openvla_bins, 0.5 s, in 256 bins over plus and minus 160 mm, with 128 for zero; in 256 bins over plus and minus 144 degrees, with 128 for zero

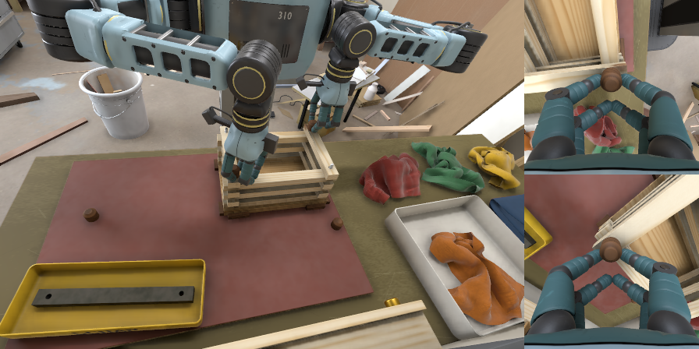R -36 0 512, -12 65 75, 43 -65 63, 18, tips 18 -17 131, 19 17 131, -19 9 127, -19 -7 127. L 154 -133 655, -11 64 76, -7 -77 64, 18, tips 20 17 130, 19 -18 131, -19 -5 125, -19 5 125. Base. Camera 551, 12 -64 -76

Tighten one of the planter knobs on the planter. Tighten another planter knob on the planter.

129 123 132 131 114 112 80 129 121 128 128 133 128 128 139 130 128 116 131 127 128 128 128 128 128 7 128 128 128 128 128 128 128 130 129 128 127 128 128 128 128
